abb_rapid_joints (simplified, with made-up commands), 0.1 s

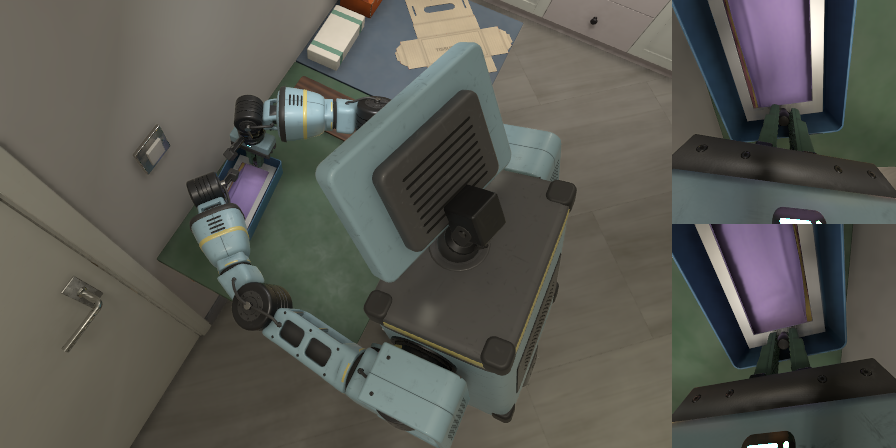R joints 88 13 -62 47 -118 89 -66, 640 -160 52, -1 7 -100, 100 8 0, 15. L joints 92 -1 -70 41 -115 86 -66, 618 35 54, -1 -5 -100, -97 25 0, 15. Torso joints 452. Base. Camera 162 350 1302, 14 -33 -93, -89 -46 3
T_ROB_R: MoveAbsJ [88.3,12.6,-61.8,46.6,-117.5,88.6,-66.4], v10, fine, tool0;
T_ROB_R: g_MoveTo 15.1;
T_ROB_L: MoveAbsJ [91.6,-0.9,-70.3,41.1,-114.9,86.3,-65.8], v10, fine, tool0;
T_ROB_L: g_MoveTo 15.0;
Set_torso [452.1];
Set_base [0.0,0.0,0.0];

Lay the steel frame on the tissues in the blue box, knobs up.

T_ROB_R: MoveAbsJ [87.3,11.7,-62.4,44.2,-117.9,86.3,-67.7], v150, fine, tool0;
T_ROB_R: g_MoveTo 11.6;
T_ROB_L: MoveAbsJ [90.5,-2.0,-71.0,38.3,-115.3,84.0,-66.9], v150, fine, tool0;
T_ROB_L: g_MoveTo 11.6;
